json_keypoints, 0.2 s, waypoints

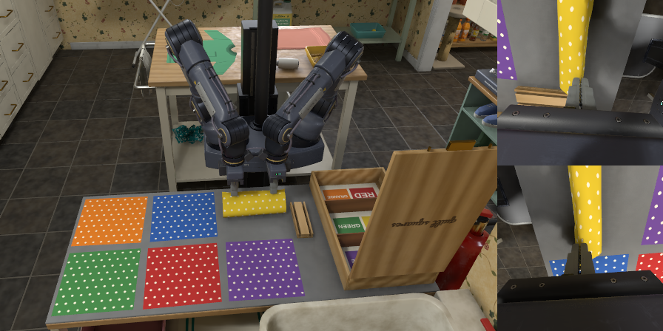R 432 -145 76, 0 0 -100, 100 0 0, 2. L 431 -21 75, 0 0 -100, -100 0 0, 2. Base. Camera 1396 -219 946, -78 10 -62, 11 99 2
{"right": {"points": [431.8, -145.2, 195.9, 421.0, -145.0, 75.9, 442.7, -144.9, 75.9]}, "left": {"points": [430.9, -20.9, 195.4, 420.2, -21.0, 75.4, 441.8, -21.0, 75.4]}, "base": [0.0, 0.0, 0.000]}

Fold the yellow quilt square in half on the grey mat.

{"right": {"points": [409.9, -144.4, 174.0, 399.0, -144.4, 54.0, 419.7, -144.4, 53.9]}, "left": {"points": [409.5, -21.0, 173.0, 399.0, -21.5, 53.1, 419.1, -21.4, 53.0]}, "base": [0.0, -0.4, 0.000]}
